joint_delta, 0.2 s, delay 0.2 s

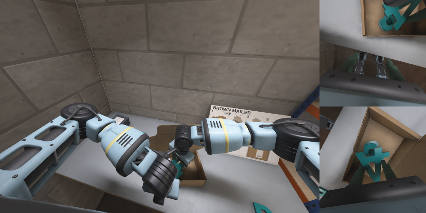R joints 91 20 -107 102 79 -72 -53, 384 -53 109, 1 0 -100, 68 73 1, 48. L joints 90 14 -105 129 67 -84 113, 240 19 152, 12 -2 -99, -10 -100 1, 78. Torso joints 518. Base. Camera 97 11 659, 81 9 -58, 11 -99 0

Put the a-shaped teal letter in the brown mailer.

R498484504481505498486494 B500500500
